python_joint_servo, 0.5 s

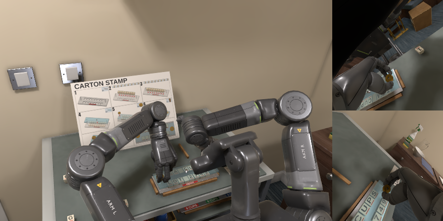R joints 157 16 -114 107 118 -107 156, 449 -122 57, 0 -2 -100, 14 -99 2, 18, tips 15 30 124, 24 61 126, 5 64 126, -10 43 56, -22 42 51. L joints 134 21 -99 82 148 -111 -112, 448 82 60, -1 0 -100, 100 1 -1, 18, tips 15 -30 124, 25 -62 126, 5 -63 125, -10 -43 56, -22 -42 50. Torso joints 93. Base. Camera -158 330 723, 78 -34 -52, -38 -93 4
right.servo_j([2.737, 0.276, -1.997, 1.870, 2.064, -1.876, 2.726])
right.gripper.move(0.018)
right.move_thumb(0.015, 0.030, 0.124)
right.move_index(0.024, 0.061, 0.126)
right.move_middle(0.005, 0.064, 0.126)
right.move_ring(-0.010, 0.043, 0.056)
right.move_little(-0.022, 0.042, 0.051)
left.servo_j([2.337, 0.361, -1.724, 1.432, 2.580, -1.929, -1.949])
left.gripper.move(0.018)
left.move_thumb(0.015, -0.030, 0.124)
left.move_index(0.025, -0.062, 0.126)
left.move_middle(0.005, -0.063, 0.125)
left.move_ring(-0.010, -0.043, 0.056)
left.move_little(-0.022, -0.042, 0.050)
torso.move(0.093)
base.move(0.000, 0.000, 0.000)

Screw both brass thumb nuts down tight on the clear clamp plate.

right.servo_j([2.692, 0.610, -1.795, 2.238, 1.608, -1.609, 1.902])
right.gripper.move(0.030)
right.move_thumb(0.014, 0.024, 0.124)
right.move_index(0.024, 0.070, 0.125)
right.move_middle(0.005, 0.070, 0.126)
right.move_ring(-0.010, 0.040, 0.059)
right.move_little(-0.022, 0.041, 0.052)
left.servo_j([2.411, 0.691, -1.759, 1.728, 2.554, -1.322, -1.101])
left.gripper.move(0.027)
left.move_thumb(0.014, -0.025, 0.124)
left.move_index(0.025, -0.067, 0.126)
left.move_middle(0.005, -0.068, 0.125)
left.move_ring(-0.010, -0.043, 0.055)
left.move_little(-0.021, -0.041, 0.051)
